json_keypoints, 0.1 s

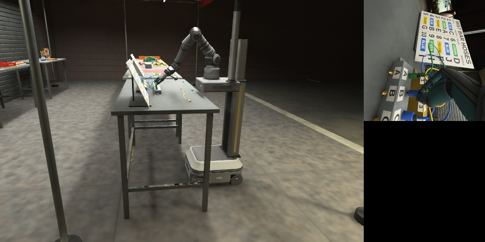R 523 -16 892, 53 -31 -79, 66 74 15, 0, tips 12 31 104, 14 47 106, 6 37 58. Base. Camera 621 1943 1203, -15 -94 -31, -99 15 2
{"arm": {"points": [459.9, 21.2, 987.4, 516.4, -23.4, 890.9, 529.6, -8.7, 893.9], "thumb": [11.5, 30.7, 104.2], "index": [13.5, 46.8, 105.6], "middle": [5.7, 36.5, 58.1]}, "base": [0.0, 0.0, 0.000]}

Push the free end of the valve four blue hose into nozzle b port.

{"arm": {"points": [458.6, 20.0, 980.3, 514.9, -24.8, 883.8, 528.2, -10.1, 886.8], "thumb": [12.5, 32.7, 104.2], "index": [14.5, 43.5, 104.5], "middle": [5.7, 36.5, 58.6]}}
